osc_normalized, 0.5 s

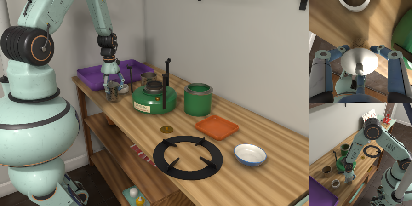R 362 233 80, 0 0 -100, 15 -99 0, 60, tips 0 -39 146, 30 18 146, -34 20 147. Base. Camera -111 -911 593, 48 75 -44, 84 -55 -1

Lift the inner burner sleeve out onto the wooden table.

[0.000, -0.003, -0.142, 0.000, 0.000, 0.000, 0.37, 0.000, -0.029, 0.007, 0.024, 0.013, 0.010, -0.033, 0.020, 0.005, 0.000, 0.000, 0.000]
